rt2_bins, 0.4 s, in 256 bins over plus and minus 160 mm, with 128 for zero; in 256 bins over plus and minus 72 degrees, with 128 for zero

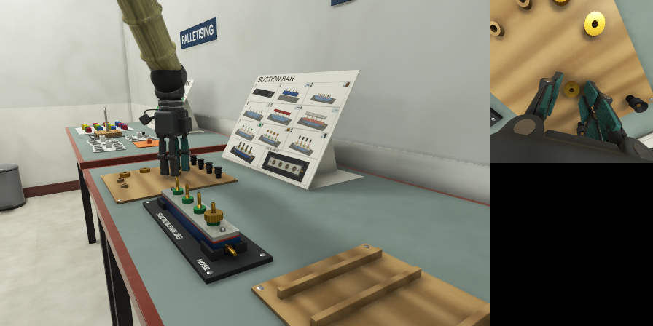R 759 107 811, 0 0 -100, 84 54 0, 40. Camera 421 -679 1019, 57 79 -24, 81 -59 -2

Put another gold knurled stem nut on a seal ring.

0 128 128 123 128 128 128 163
